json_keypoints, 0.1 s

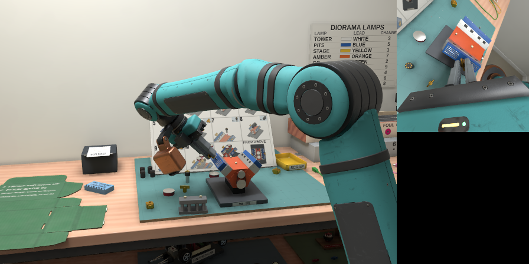R 628 422 138, 24 -67 -71, -42 -73 54, 11. Camera -433 289 473, 96 15 -24, 15 -99 -1
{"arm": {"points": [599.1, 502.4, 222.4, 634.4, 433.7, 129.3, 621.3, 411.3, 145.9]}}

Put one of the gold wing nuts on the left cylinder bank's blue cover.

{"arm": {"points": [599.3, 499.3, 219.9, 632.3, 426.7, 129.7, 623.8, 412.2, 140.5]}}
